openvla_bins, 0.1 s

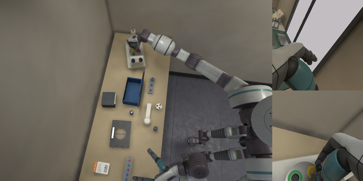R -31 -409 1696, 1 38 93, -81 -54 23, 8, tips 20 37 153, 24 76 155, 9 55 88. L 35 360 868, -76 -22 61, 49 -82 31, 119, tips 21 14 152, 30 -130 154, 6 -130 154. Base. Camera 1518, -2 -38 -92

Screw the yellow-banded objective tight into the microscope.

128 128 128 128 128 128 30 128 126 128 128 129 128 128 128 128 128 128 128 128 128 128 255 128 128 128 128 128 128 128 128 128 128 128 128
